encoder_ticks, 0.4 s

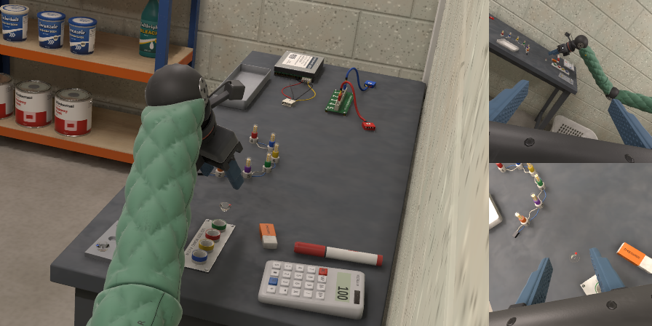R joints 41 46 -19 89 -147 84 32, 929 -600 74, 56 -23 -79, -38 -92 0, 52. L joints 52 32 -38 90 -55 61 -40, 858 58 214, -2 -100 -7, -94 0 33, 110. Torso joints 582. Camera -224 -877 641, 89 19 -42, 25 -96 11
2519,2576,1834,3058,373,3004,2413,52,2640,2412,1617,3077,1421,2747,1598,110,582

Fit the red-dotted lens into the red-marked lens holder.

2515,2568,1827,3030,367,2975,2406,28,2640,2412,1617,3077,1421,2747,1598,110,582
